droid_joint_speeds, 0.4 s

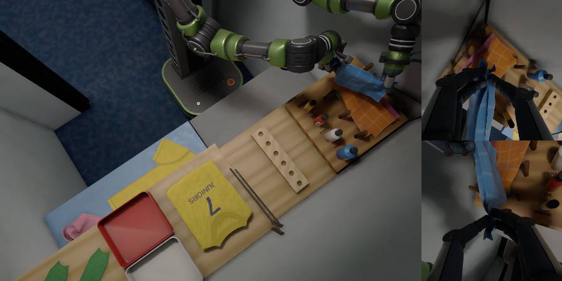R joints -25 26 99 57 -83 105, 580 165 523, 30 49 -82, 33 -86 -39, 0, tips 0 -8 142, 12 6 146, -12 8 144. L joints 7 33 95 32 -86 120, 731 248 524, 37 10 -92, 54 -83 13, 1, tips 0 0 143, 12 -20 145, -12 -15 145. Torso joints 815. Base. Camera 700 -405 1376, -16 10 -98, 57 82 0

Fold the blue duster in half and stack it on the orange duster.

[-0.01, 0.05, -0.16, 0.03, 0.30, 0.13, 1.00, 0.000, 0.000, 0.000, 0.000, 0.000, 0.000, 0.000, 0.000, 0.000, -0.03, 0.20, -0.37, 0.16, -0.08, -0.51, 1.00, 0.000, 0.000, 0.000, 0.000, 0.000, 0.000, 0.000, 0.000, 0.000, 0.000, 0.000, 0.000, 0.000]
